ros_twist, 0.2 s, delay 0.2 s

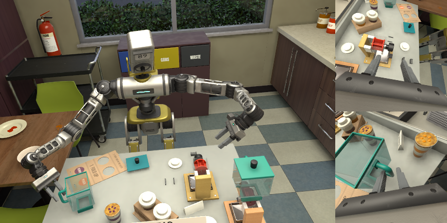R 590 -396 104, 45 57 -69, 79 -62 0, 29. L 462 354 236, 1 -71 -70, -100 -1 0, 56. Base. Camera 1383 111 1043, -83 1 -56, 5 100 -6

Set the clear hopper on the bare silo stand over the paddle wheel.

right_twist: {linear: {x: 0.003, y: 0.001, z: -0.003}, angular: {x: 0.00, y: 0.00, z: 0.00}}
right_gripper: {position: 0.029}
left_twist: {linear: {x: 0.000, y: 0.000, z: 0.000}, angular: {x: 0.00, y: 0.00, z: 0.00}}
left_gripper: {position: 0.056}
cmd_vel: {linear: {x: 0.000, y: 0.000}, angular: {z: 0.00}}
